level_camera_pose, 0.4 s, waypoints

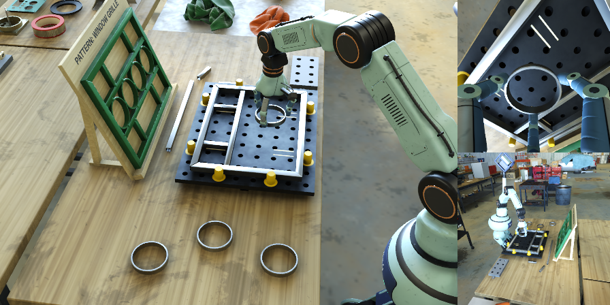R 120 978 1276, 0 100 0, -99 0 -12, 89, tips 0 -54 146, 45 25 146, -45 25 146. Base. Camera 1098, 0 67 75, 100 1 0
R530744569500600500401500488089t500500500i500500500m500500500 B500500500

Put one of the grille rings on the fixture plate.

R530744569500600500401500488073t500524497i466481490m534481490 B517436500
